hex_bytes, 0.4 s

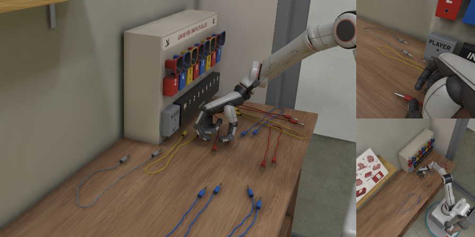R 153 661 1425, -7 89 -46, -99 -1 13, 11, tips 24 43 155, 25 89 157, 9 62 106, -14 57 94, -30 56 85. Base. Camera 684, 2 37 93, 100 -4 0

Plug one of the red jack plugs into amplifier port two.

7F78188DB8118037F9EBA800800800800800800800800800800800800800800800800800800
